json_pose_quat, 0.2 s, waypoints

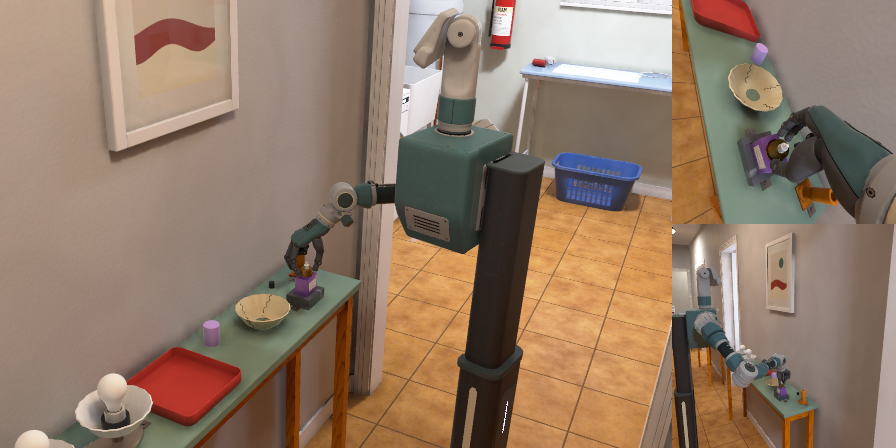R 499 -72 902, 0 0 -100, 58 81 0, 37, tips 15 21 125, 23 73 125, 7 72 125, -10 40 66, -21 39 60. Base. Camera -619 1263 1787, 56 -73 -40, -78 -62 4
{"arm": {"position": [0.499, -0.072, 0.902], "rotation": [0.002, -0.305, -0.952, 0.001], "gripper": 0.037, "thumb": [0.015, 0.021, 0.125], "index": [0.023, 0.073, 0.125], "middle": [0.007, 0.072, 0.125], "ring": [-0.010, 0.040, 0.066], "little": [-0.021, 0.039, 0.060]}, "base": [0.000, 0.000, 0.000]}

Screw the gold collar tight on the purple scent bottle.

{"arm": {"position": [0.500, -0.072, 0.902], "rotation": [0.005, -0.111, -0.994, -0.003]}}
